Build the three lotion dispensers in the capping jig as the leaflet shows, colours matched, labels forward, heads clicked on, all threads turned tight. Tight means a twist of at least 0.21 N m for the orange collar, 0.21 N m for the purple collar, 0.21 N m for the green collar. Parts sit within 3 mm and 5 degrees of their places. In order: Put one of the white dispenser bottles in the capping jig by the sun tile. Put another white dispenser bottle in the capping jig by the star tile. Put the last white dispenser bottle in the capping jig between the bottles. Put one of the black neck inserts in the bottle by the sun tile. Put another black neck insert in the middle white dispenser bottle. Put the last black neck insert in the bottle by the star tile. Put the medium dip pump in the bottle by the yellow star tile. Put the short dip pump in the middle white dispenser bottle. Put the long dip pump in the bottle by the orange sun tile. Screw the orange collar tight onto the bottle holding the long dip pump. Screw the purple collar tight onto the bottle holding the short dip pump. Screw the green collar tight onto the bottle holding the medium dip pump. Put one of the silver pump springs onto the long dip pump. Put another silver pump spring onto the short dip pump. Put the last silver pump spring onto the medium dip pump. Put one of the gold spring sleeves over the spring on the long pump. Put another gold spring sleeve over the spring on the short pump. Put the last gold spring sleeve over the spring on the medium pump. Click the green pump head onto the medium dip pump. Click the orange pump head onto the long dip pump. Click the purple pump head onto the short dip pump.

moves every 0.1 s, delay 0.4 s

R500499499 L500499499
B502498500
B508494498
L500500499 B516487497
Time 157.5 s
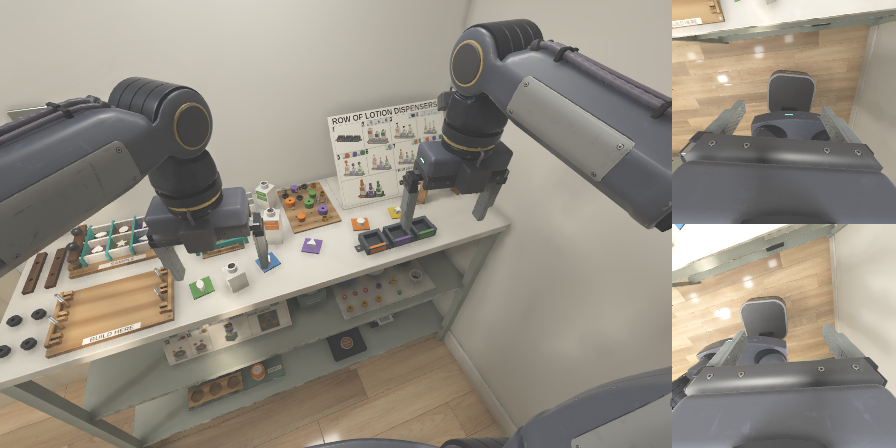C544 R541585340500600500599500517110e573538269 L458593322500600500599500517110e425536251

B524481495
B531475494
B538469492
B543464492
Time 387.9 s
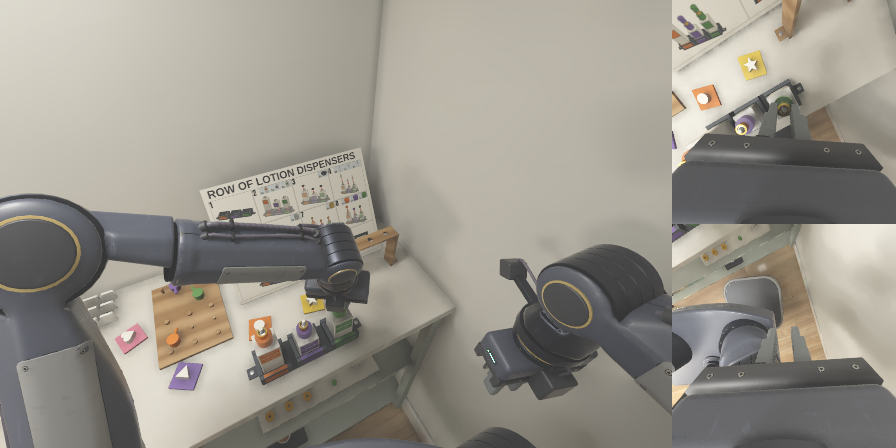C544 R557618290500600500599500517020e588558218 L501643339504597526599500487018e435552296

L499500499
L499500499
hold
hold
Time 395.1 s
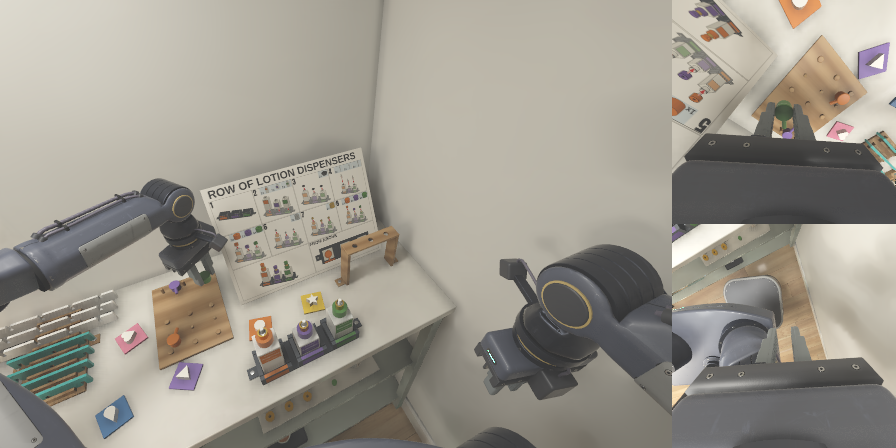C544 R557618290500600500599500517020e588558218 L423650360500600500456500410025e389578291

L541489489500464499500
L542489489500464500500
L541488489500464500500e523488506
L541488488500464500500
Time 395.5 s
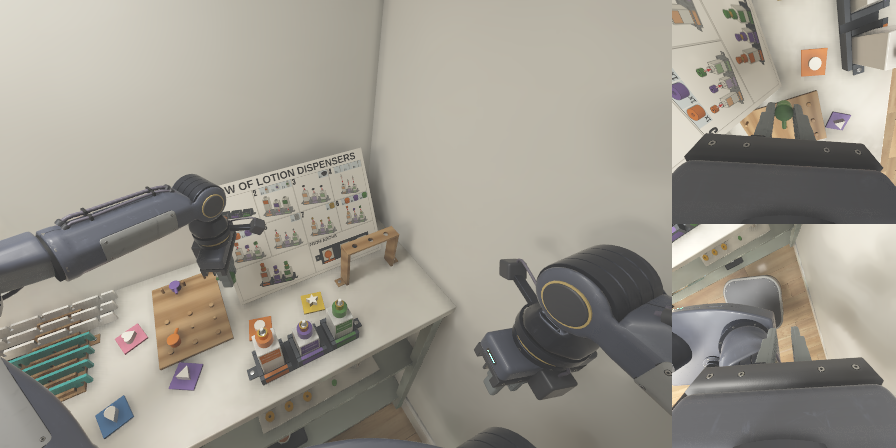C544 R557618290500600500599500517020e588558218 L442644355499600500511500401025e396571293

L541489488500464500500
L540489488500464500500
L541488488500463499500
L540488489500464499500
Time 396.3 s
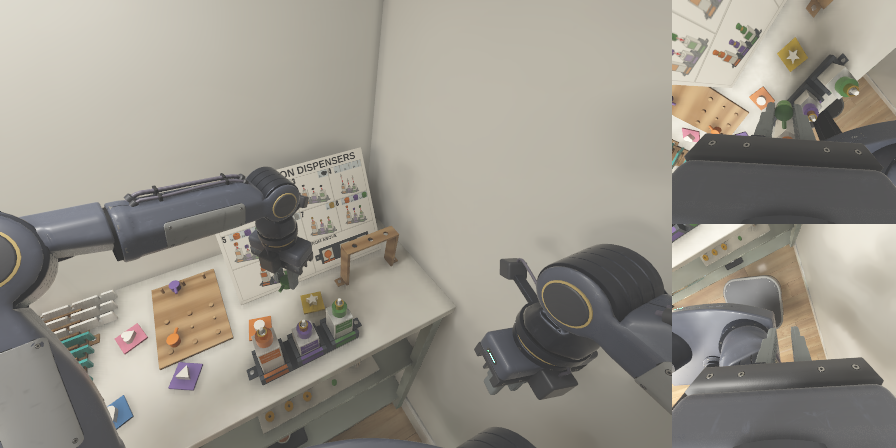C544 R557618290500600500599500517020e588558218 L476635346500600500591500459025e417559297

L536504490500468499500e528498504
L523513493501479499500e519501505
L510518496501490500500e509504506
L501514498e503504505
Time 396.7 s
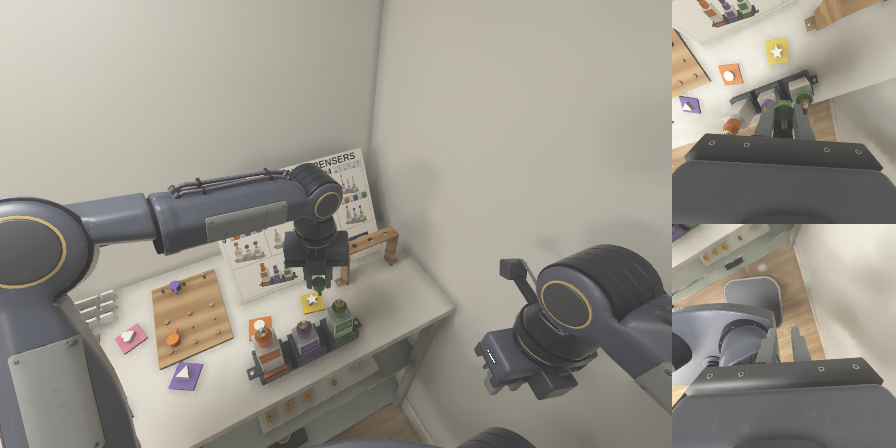C544 R557618290500600500599500517020e588558218 L493631342500600500600500509025e429556298

L500506499
L499500499
hold
hold
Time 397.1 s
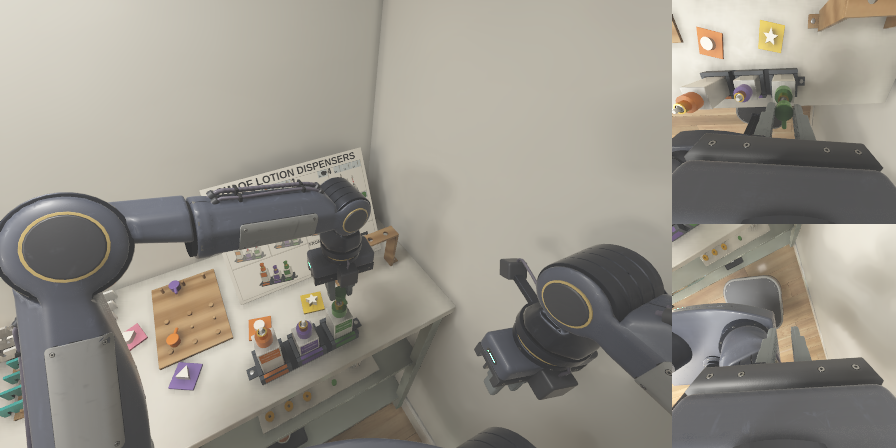C544 R557618290500600500599500517020e588558218 L502636339500600500594500535025e437556300

hold
L498500499
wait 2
L499499499
hold
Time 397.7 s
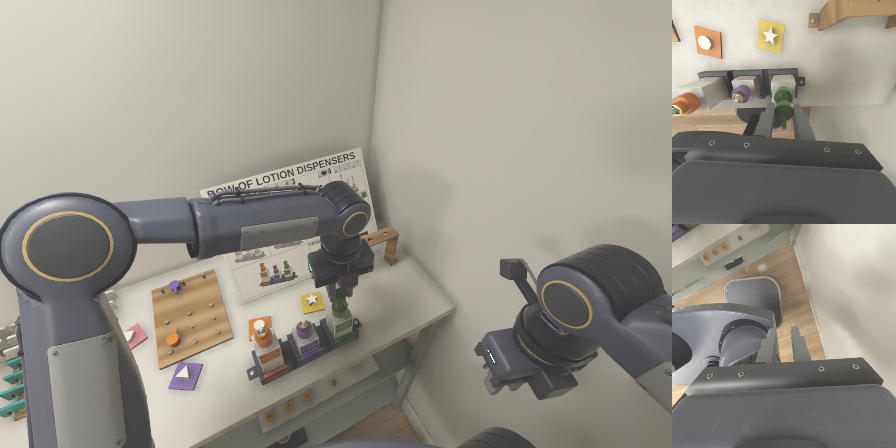C544 R557618290500600500599500517020e588558218 L502637339500600500594500534025e437556301

hold
L499501499
L499503500
L499504500500499500500
L500504500
L500503499
L499503499
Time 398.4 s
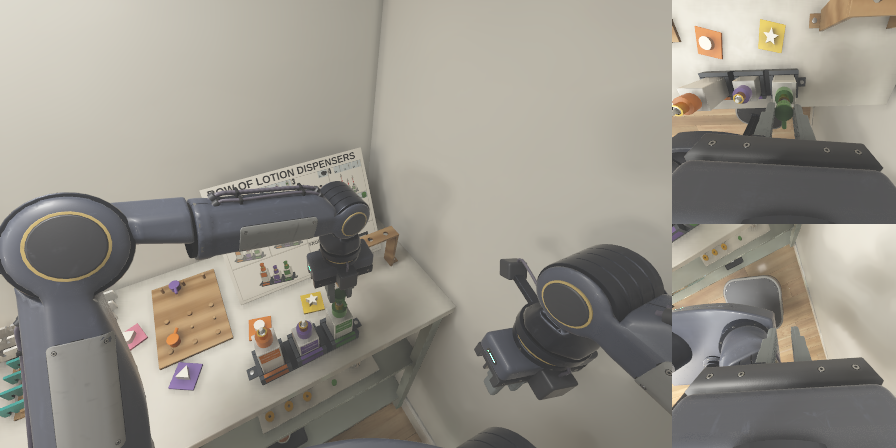C544 R557618290500600500599500517020e588558218 L501637339500600500594500534025e437556301

L499502499
hold
hold
L499505499
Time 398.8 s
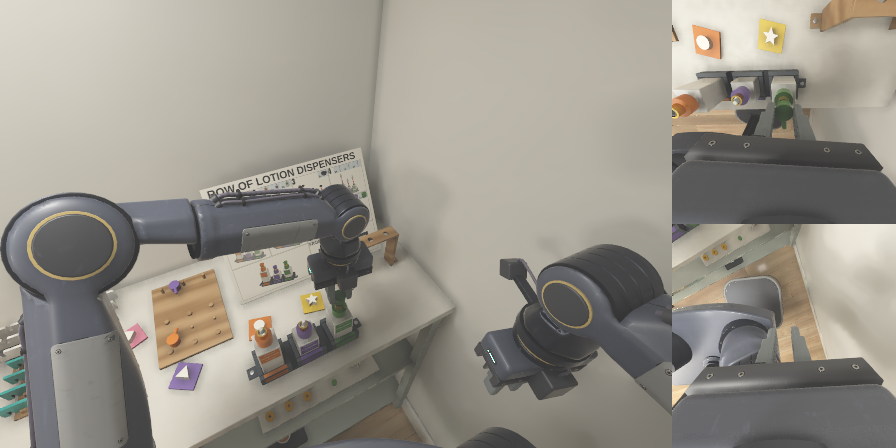C544 R557618290500600500599500517020e588558218 L501639340500600500594500535025e437557301

L499508499
L499509499
L499511499
L499512499
L499513499
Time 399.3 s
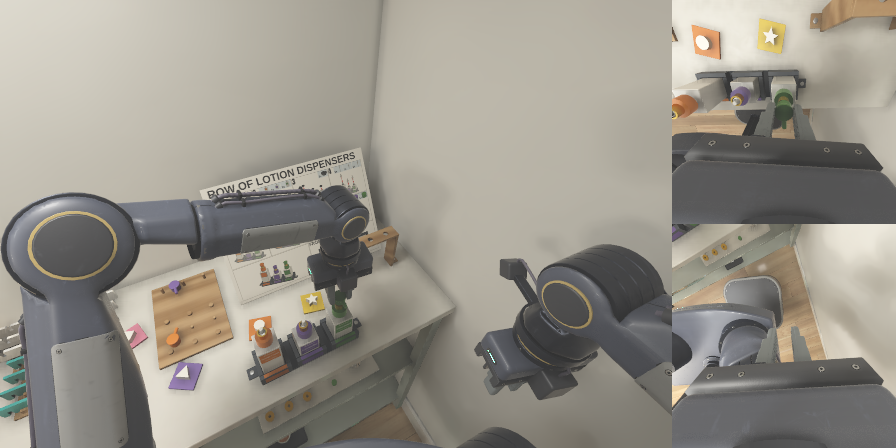C544 R557618290500600500599500517020e588558218 L501639340500600500594500535025e437557301

L499513499
L499514499
hold
hold
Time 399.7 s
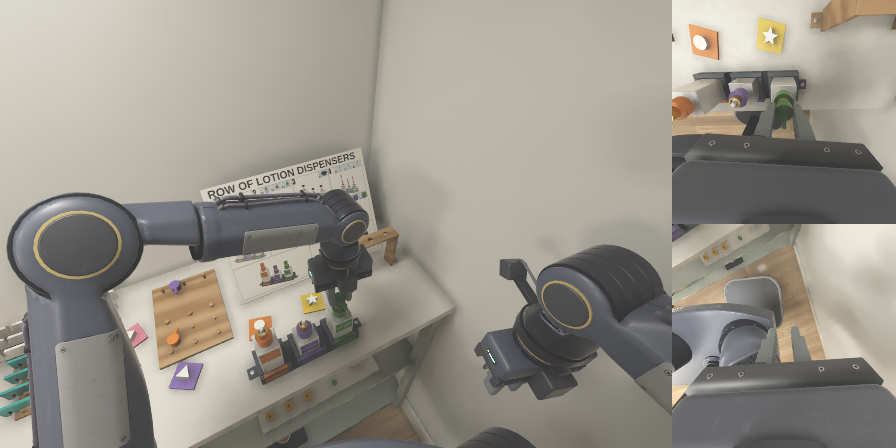C544 R557618290500600500599500517020e588558219 L501641340500600501594500535025e438557302

hold
L498507498
L498501498
L499498499
L499496499
hold
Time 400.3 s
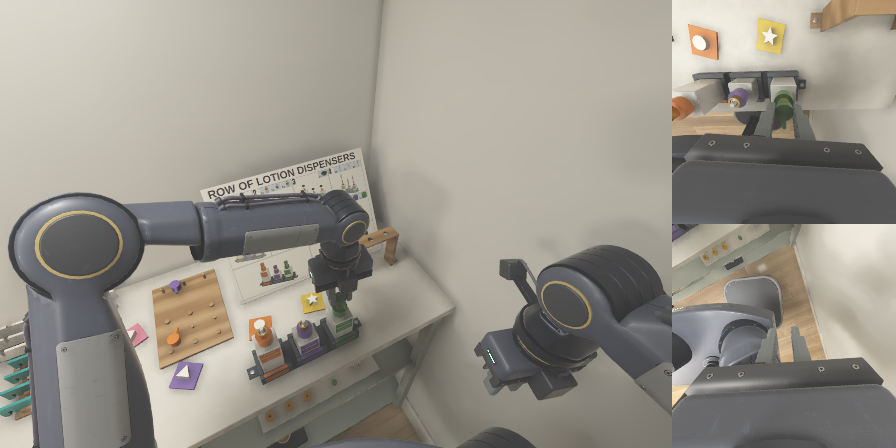C544 R557618290500600500599500517020e588558219 L502641340500600501594500535025e438557302

hold
hold
L499501499
L499503499500500500512
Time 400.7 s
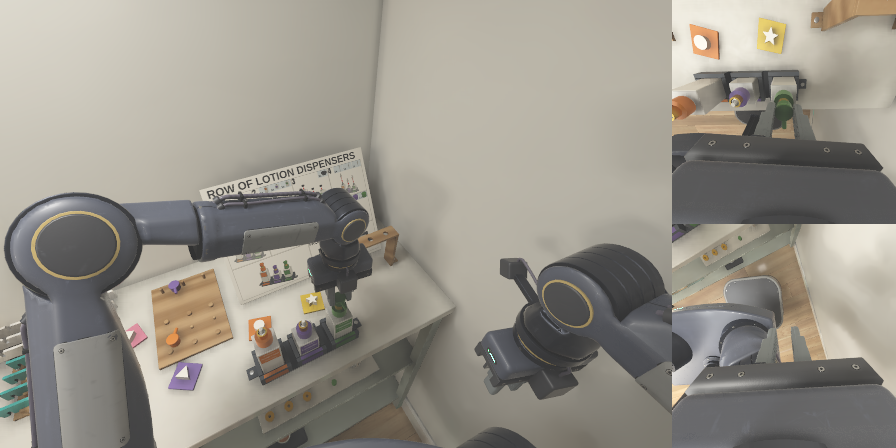C544 R557618290500600500599500517020e588558218 L501640340500600500594500535025e438557301

hold
hold
hold
L499498499
L499488499
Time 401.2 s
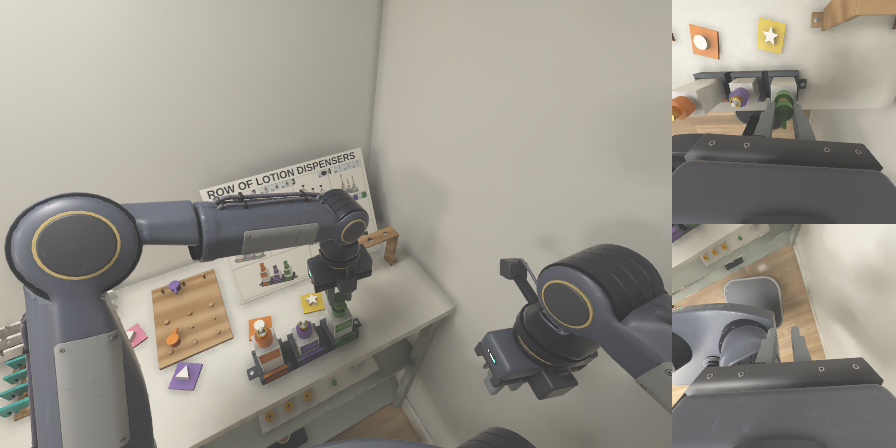C544 R557618290500600500599500517020e588558218 L501641340500600500594500535025e438557301

L497478498
L484475497
L468480497e475491484
L456496496500499500500
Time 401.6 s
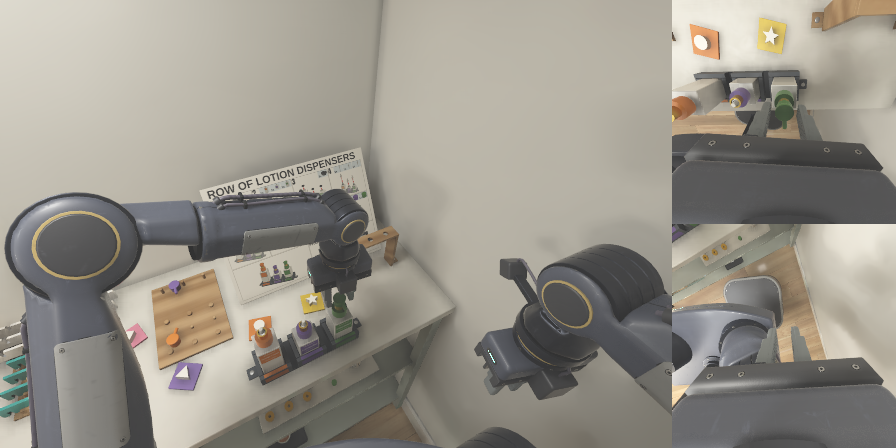C544 R557618290500600500599500517020e588558218 L501641340500600500594500535037e438557301

L452511495
L450519495500499500500
L451520495500499500500
L452519495
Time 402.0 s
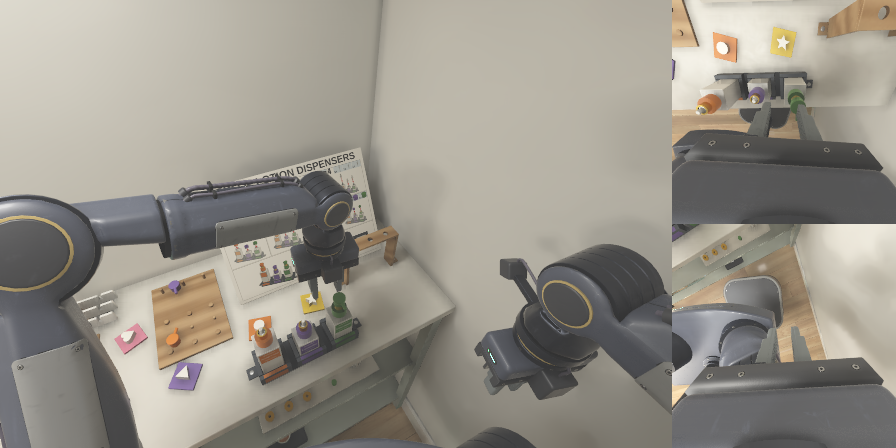C544 R557618290500600500599500517020e587558218 L495632339500600500594500535037e432553296

L451519495500499500500e475501485
L449520495
L452519495500499500500
L451519495500498500500
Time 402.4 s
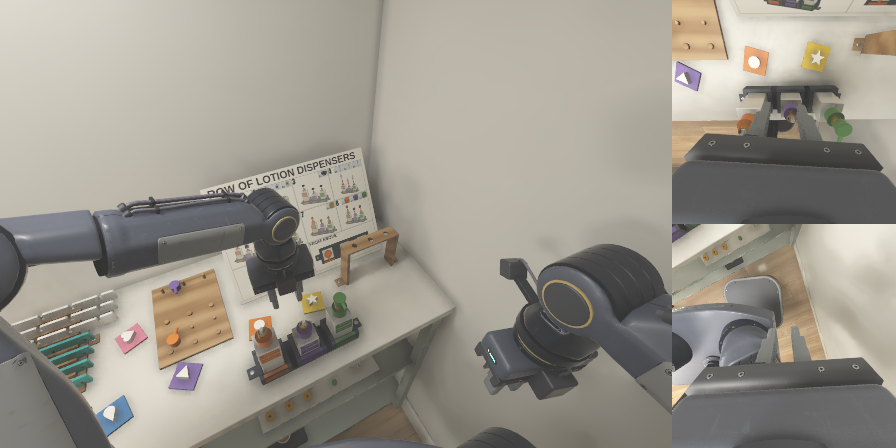C544 R557618290500600500599500517020e588558218 L473640337500600500593500537037e420551289

L451519495
L451519495
L452519495500499501500
L451519495e482507491
